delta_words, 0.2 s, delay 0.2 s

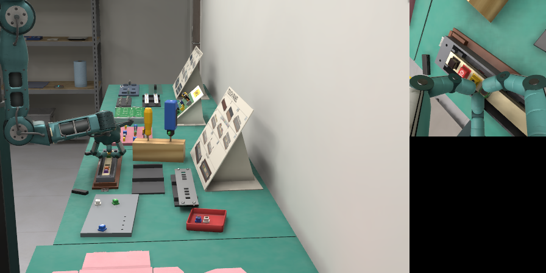R -338 596 1945, -6 86 50, 9 50 -86, 13, tips 0 -12 134, 14 8 137, -13 8 137. Base. Camera 638, 0 26 97, 100 -1 0

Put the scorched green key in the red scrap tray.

R up 9 close 13t500500500i493496495m506497495 B500500500
